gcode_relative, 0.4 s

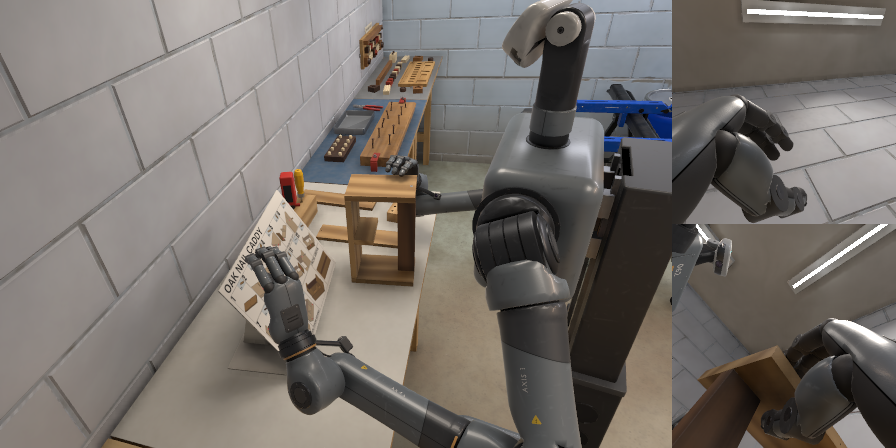R 396 -225 291, 8 99 7, -7 -7 100, 40, tips 17 19 124, 26 75 124, 6 75 125, -15 75 121. L 460 293 385, 85 -51 8, 12 3 -99, 41, tips 17 -18 123, 26 -76 125, 6 -76 124, -15 -77 121. Base. Camera 39 775 892, 40 -72 -57, -90 -44 -8

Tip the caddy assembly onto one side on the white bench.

T1 G91 G1 X0.0 Y0.0 Z0.0 A0.0 B0.0 C0.0 S23.5
T1 M100 (thumb) 0.0 6.7 0.0
T1 M100 (index) -0.2 -5.3 0.0
T1 M100 (middle) 0.0 -6.7 0.0
T1 M100 (ring) 0.4 -6.5 0.0
T2 G91 G1 X0.0 Y0.0 Z0.0 A0.0 B0.0 C0.0 S41.9
